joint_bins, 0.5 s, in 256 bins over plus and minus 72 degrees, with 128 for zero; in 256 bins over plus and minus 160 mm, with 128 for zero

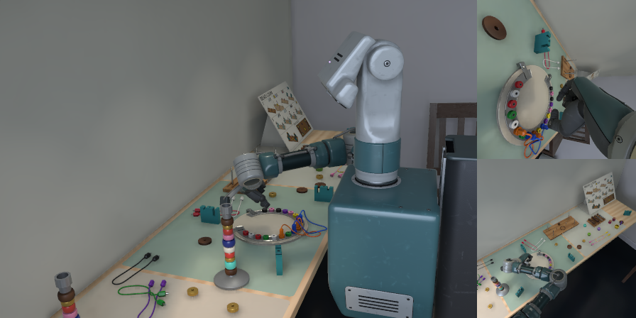R joints 61 80 -68 116 35 -105 58, 421 -474 105, -37 -46 -81, 77 -63 1, 10, tips 17 29 107, 17 65 108, 6 44 74, -10 41 65, -21 39 60. Torso joints 624. Base. Camera -23 787 699, 36 -88 -32, -93 -36 -6

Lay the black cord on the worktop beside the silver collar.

128 128 128 130 128 126 129 26 128 128 128 128 128 128 128 128 128 128 128 128 128 128 128 128 164 82 128
